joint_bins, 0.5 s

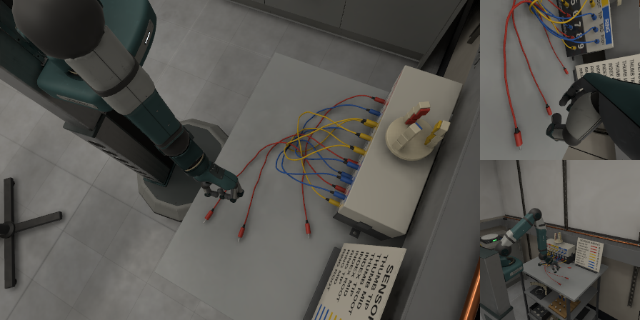R joints 26 45 136 -42 -46, 433 -199 97, -1 -48 -88, 98 16 -10, 10, tips 18 30 106, 17 65 108, 7 44 74. Torso joints 809. Base. Camera 642 -305 945, -22 25 -94, 94 33 -13

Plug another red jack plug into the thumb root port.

157 173 115 83 149 26 128 128 128 128 128 128 128 128 128 128 128 128 128
